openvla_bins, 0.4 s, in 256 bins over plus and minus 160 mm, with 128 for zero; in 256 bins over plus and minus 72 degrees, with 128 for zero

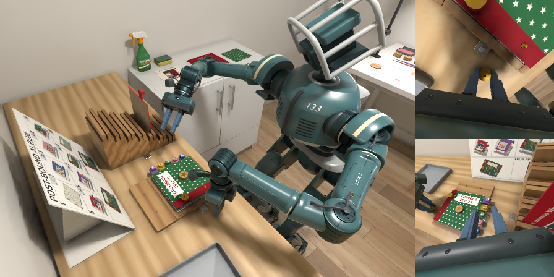R -138 -36 938, -35 92 -17, -91 -30 29, 28. L 35 217 846, -2 74 67, 47 -59 66, 24. Base. Camera 749, 2 -74 -67

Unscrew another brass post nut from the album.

128 128 128 128 128 128 65 128 131 130 128 128 128 83 128 128 128
